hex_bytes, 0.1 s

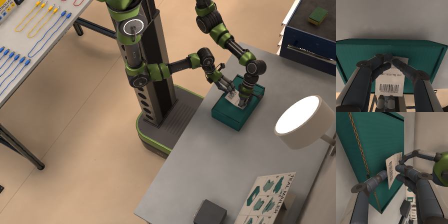R 113 1720 1080, 66 57 -49, 46 -82 -34, 16, tips 0 -18 147, 12 16 147, -12 16 146. L 186 1735 1013, 1 100 0, -64 1 -76, 0, tips 0 10 145, 12 -7 146, -12 -8 146. Base. Camera 1832, -10 86 49, 99 12 0

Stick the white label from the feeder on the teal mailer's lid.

7FB7EE7E7800800800E23800800800800800800800800800800800800800800800EB58008008008007E98008007F2807800800800
